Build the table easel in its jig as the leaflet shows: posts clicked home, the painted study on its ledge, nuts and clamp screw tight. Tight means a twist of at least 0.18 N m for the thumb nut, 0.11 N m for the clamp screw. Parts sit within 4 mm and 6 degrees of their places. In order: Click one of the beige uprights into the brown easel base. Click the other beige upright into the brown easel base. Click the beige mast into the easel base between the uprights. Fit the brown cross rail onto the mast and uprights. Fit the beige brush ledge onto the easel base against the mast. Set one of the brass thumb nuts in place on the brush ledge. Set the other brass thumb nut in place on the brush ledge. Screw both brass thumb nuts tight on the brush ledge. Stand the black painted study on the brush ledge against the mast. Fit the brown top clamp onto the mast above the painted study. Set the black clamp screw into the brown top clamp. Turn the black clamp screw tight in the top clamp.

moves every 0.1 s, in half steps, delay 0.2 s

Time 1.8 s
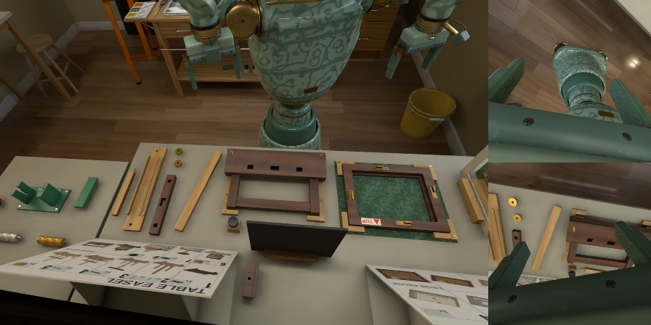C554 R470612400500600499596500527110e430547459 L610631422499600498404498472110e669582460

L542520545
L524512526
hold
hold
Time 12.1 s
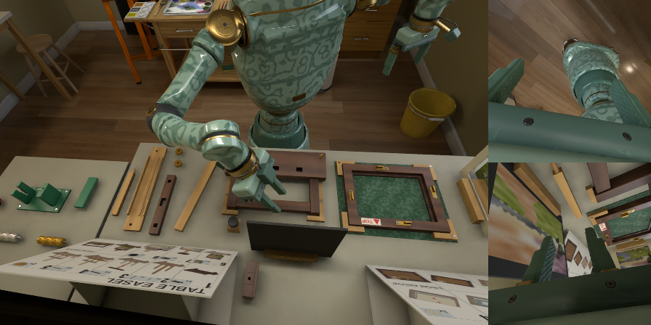C554 R506644323553582479535501594040e431628382 L611637434499600500409499460110e661589486

R500568492504496497500
R498546492
R497522495
hold
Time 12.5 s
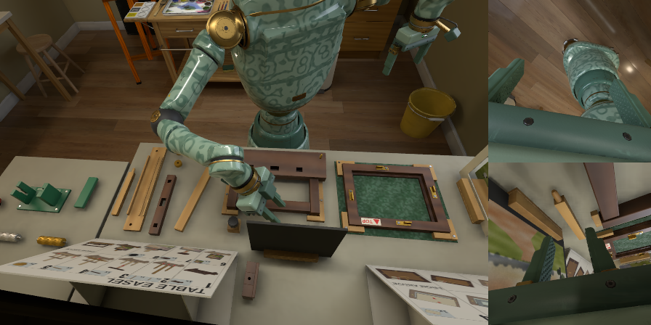C554 R507663322554582480534500594040e431636386 L611637434499600500409499460110e661589486

R500500500
hold
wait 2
R512506498
R525518491500498500500
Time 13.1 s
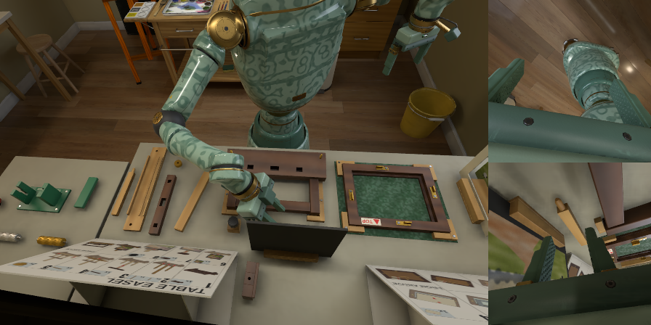C554 R507665322554582480534500594040e432637386 L611637434499600500409499460110e661589486

R540532486
R549542482
R546546485
R536544489
